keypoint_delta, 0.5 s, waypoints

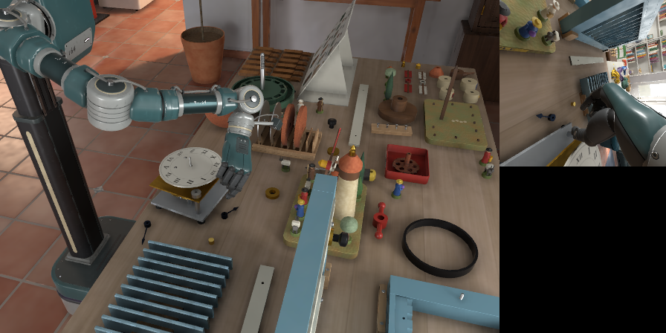R -70 719 828, -46 88 -10, 26 3 -97, 21, tips 15 21 124, 15 72 126, 6 43 74, -10 40 66, -21 40 60. Base. Camera 1622, -1 62 79, 100 2 0

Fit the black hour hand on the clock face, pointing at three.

R492594498499498499490496507t500500500i500500500m500500500r500500500l500499500 B500500500
